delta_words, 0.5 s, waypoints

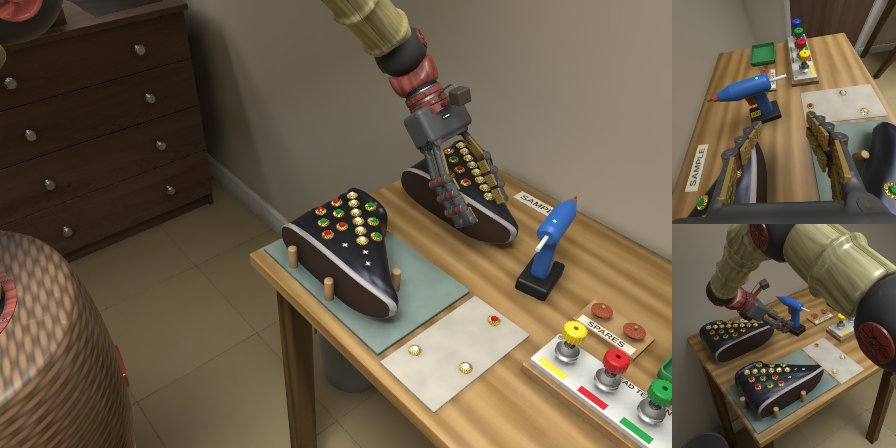R 234 556 742, 47 71 -53, -80 9 -60, 72. Camera 694, 0 63 78, 100 0 0

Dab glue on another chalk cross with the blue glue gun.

R right 71 down 28 near 6 tipnear 16 ccw 14 tipright 9
